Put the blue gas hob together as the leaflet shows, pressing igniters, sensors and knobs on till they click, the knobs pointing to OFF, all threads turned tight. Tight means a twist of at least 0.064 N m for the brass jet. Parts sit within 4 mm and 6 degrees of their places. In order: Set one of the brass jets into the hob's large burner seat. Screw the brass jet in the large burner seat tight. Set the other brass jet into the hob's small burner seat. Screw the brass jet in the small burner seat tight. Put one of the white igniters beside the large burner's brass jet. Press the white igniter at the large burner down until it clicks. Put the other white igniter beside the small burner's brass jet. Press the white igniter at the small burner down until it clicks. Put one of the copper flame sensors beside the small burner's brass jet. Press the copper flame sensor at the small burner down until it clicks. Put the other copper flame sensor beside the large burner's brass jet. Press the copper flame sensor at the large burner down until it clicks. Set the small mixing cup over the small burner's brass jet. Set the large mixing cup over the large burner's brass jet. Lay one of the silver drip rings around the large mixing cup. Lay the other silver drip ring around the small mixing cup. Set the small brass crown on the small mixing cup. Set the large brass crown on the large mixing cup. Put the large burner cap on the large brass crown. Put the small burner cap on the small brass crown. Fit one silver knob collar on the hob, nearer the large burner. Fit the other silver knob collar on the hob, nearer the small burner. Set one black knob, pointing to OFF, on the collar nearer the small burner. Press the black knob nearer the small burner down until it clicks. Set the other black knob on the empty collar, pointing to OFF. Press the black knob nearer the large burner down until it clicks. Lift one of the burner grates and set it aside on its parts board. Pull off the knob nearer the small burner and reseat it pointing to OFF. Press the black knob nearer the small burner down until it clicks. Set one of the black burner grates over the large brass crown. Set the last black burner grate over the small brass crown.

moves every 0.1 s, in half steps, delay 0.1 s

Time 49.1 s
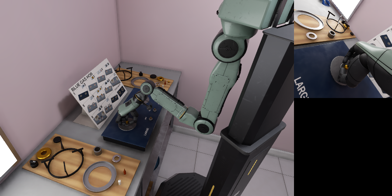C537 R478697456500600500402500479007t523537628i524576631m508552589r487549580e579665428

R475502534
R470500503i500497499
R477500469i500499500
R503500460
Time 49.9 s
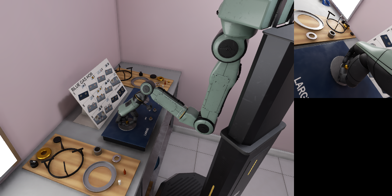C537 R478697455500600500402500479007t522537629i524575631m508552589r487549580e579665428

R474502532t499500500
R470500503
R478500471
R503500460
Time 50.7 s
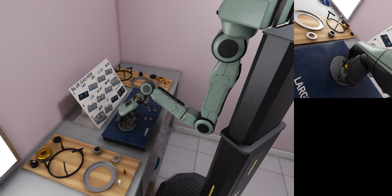C537 R478697455500600500402500479007t522537629i524575631m508552589r487549580e579665428

R474502532
R470502503t499499500
R476500472
R502498461
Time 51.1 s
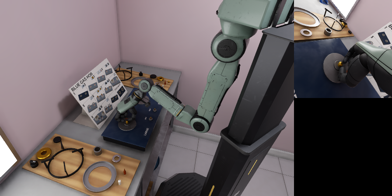C537 R474697460500600499402500479007t522538629i524575631m508552589r487549580e574665430

R527500465t504503499
R531502490
R521500523
R498500538
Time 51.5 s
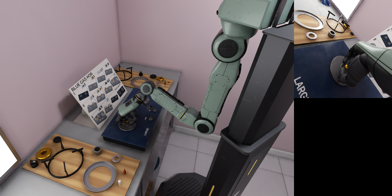C537 R478697455500600500402500479007t522537629i524575631m508552589r487549580e579665428

R473502535
R469502505
R478500471
R503498460
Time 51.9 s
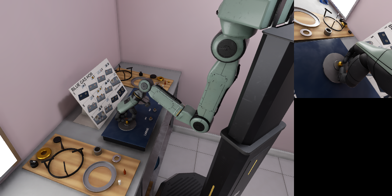C537 R474697460500600499402500479007t523538629i524575631m508552589r487549580e574665430

R526500463
R530502493
R521500527
R496500539
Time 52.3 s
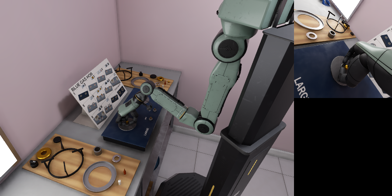C537 R478697455500600500402500479007t522537629i524575631m508552589r487549580e579665428

R475502534
R485502506
R499500478
R504500478
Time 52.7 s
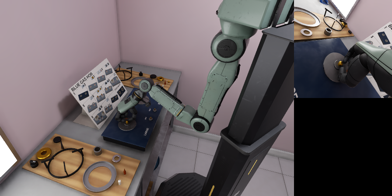C537 R475697460500600499402500479007t523538629i524575630m508552589r487549580e575665430

hold
R500500500
Rt499500500
Ri500498500
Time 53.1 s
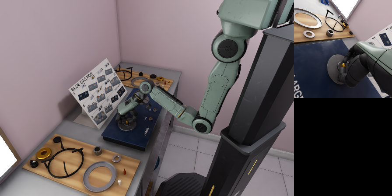C537 R476697457500600500402500480007t523538629i524575631m508552589r487549580e577665429

Rt500498500i501495500
hold
Rt500499500i500495500
Ri500498500
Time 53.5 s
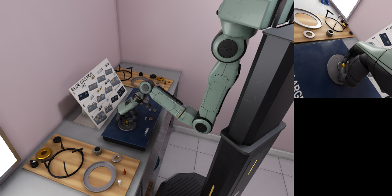C537 R476697457500600500402500480006t522536629i524571631m508552589r487549580e577665429

Rt500502499i500499499r500500499
Rt501504498i501497498m500500497r500500496
Rt500503499m500500496
Rt500503500r500500496
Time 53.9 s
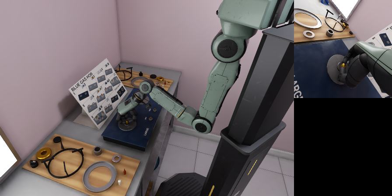C537 R476697457500600500402500479004t523538628i525570630m508552588r487549578e577665429

Ri500497499m500500496r500500497
Rm500500496r500500497
Rt500503499m500500496r500500497
Rm500500496r500501497
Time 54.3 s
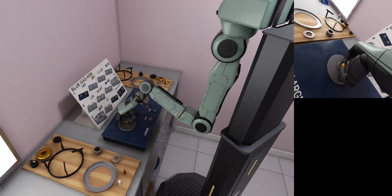C537 R476697457500600500402500480003t522539628i524569630m508552582r487549573e577665429

Ri501496499
Rm500501498r500501498
Rm500501498r500501498
hold
Ri500496498
hold
